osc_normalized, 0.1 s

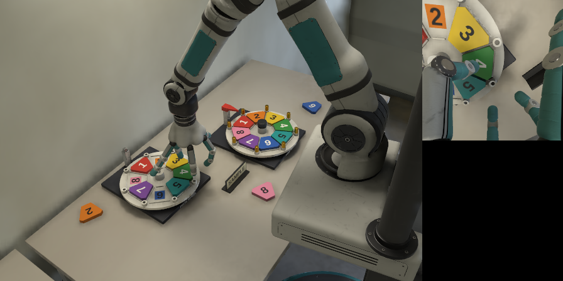R 493 -4 108, 0 0 -100, -96 28 0, 73, tips 0 -45 147, 110 -36 132, 26 36 147, -26 36 147, -112 -36 130. Base. Camera -21 733 912, 40 -66 -63, -89 -46 -7

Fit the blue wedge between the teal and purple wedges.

[-0.066, -0.161, 0.005, 0.002, -0.002, -0.127, 0.08, 0.000, 0.000, 0.000, 0.000, 0.000, 0.000, 0.000, 0.000, 0.000, 0.000, 0.000, 0.000, 0.000, 0.000, 0.000, 0.000, 0.000, 0.000]
